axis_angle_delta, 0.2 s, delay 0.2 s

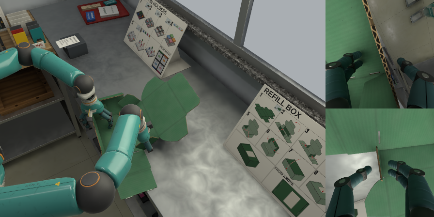R 643 -134 70, 30 16 -94, 16 96 21, 37, tips 0 -27 145, 12 27 147, -12 27 147. L 529 93 16, 6 -2 -100, -85 52 -6, 80, tips 0 49 146, 12 -48 146, -12 -48 146. Base. Camera 333 -738 948, 37 59 -72, 84 -54 0

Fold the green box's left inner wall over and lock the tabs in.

right position: -0.4 0.1 0.1; rotation: -0.47 -0.88 -0.04 0.6; gripper: 3.2; thumb: 0.0 0.4 0.0; index: 0.0 -0.4 0.0; middle: 0.0 -0.4 0.0
left position: 0.0 0.0 -0.2; rotation: 0.55 0.83 -0.01 0.6; gripper: 8.1; thumb: 0.0 0.0 0.0; index: 0.0 0.0 0.0; middle: 0.0 0.0 0.0
